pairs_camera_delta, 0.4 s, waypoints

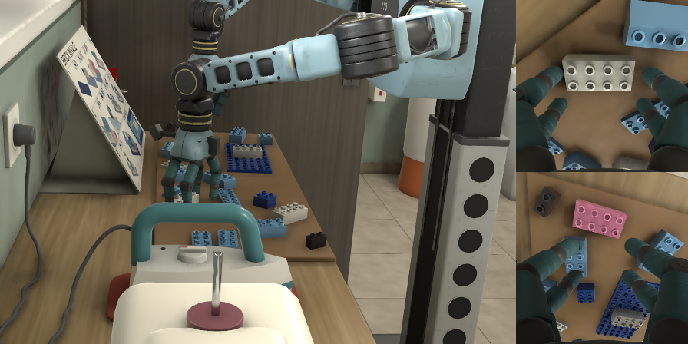R -133 -153 1781, -6 95 32, 93 -6 35, 43, tips 19 -30 131, 19 30 131, -19 30 131, -19 -30 131. L -120 48 1350, -6 95 32, 43 -26 87, 76, tips 19 46 131, 19 -46 131, -19 -46 131, -19 46 131. Base. Camera 506, 6 -95 -31

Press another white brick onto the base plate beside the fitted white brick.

R: position x=+0 y=+0 z=+0 thumb thumb_x=+0 thumb_y=+0 thumb_z=+0 index index_x=+0 index_y=+0 index_z=+0 middle middle_x=+0 middle_y=+0 middle_z=+0 ring ring_x=+0 ring_y=+0 ring_z=+0 | L: position x=+0 y=+0 z=+0 grip=-25 thumb thumb_x=+0 thumb_y=-14 thumb_z=+0 index index_x=+0 index_y=+14 index_z=+0 middle middle_x=+0 middle_y=+14 middle_z=+0 ring ring_x=+0 ring_y=-13 ring_z=+0 | base forward=+0 left=+0 turn_left=+0.0
